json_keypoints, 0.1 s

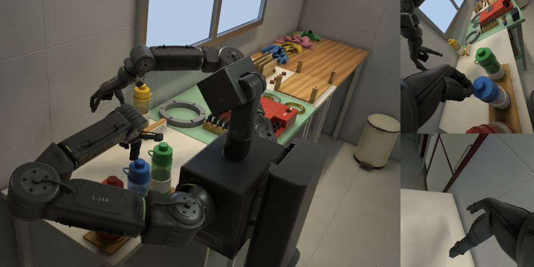R 545 -92 1071, 0 0 -100, 77 64 0, 81, tips 13 -11 103, 20 89 104, 6 90 105, -8 34 56, -18 33 50. L 347 26 1038, 0 0 -100, -57 82 0, 0, tips 15 -40 103, 20 -45 105, 6 -38 103, -8 -36 48, -18 -35 44. Base. Camera -254 817 1736, 39 -77 -51, -85 -52 13
{"right": {"points": [545.1, -92.6, 1191.4, 506.6, -124.8, 1071.3, 583.7, -60.1, 1071.4], "thumb": [12.8, -10.8, 103.1], "index": [20.0, 89.2, 104.3], "middle": [5.8, 90.0, 105.2], "ring": [-7.9, 33.8, 55.8], "little": [-17.5, 33.1, 50.0]}, "left": {"points": [346.5, 25.8, 1157.6, 340.8, 33.7, 1037.6, 352.3, 17.4, 1037.6], "thumb": [14.6, -40.1, 103.0], "index": [19.9, -45.3, 104.9], "middle": [5.7, -38.0, 103.4], "ring": [-8.3, -35.6, 48.4], "little": [-18.5, -34.6, 43.8]}, "base": [0.0, 0.0, 0.000]}

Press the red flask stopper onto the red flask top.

{"right": {"points": [542.9, -90.8, 1192.5, 504.6, -123.4, 1072.5, 581.7, -58.7, 1072.5], "thumb": [12.8, -10.3, 103.5], "index": [20.0, 89.2, 104.5], "middle": [5.7, 89.5, 105.1], "ring": [-7.9, 33.8, 55.0], "little": [-17.4, 33.1, 50.1]}, "left": {"points": [346.0, 88.0, 1164.2, 340.3, 96.3, 1044.2, 351.7, 79.9, 1044.2], "thumb": [14.3, -54.2, 96.3], "index": [17.9, -36.3, 101.9], "middle": [4.6, -33.6, 100.9], "ring": [-8.3, -36.6, 46.4], "little": [-18.3, -34.8, 43.5]}, "base": [-0.1, 0.0, 0.000]}
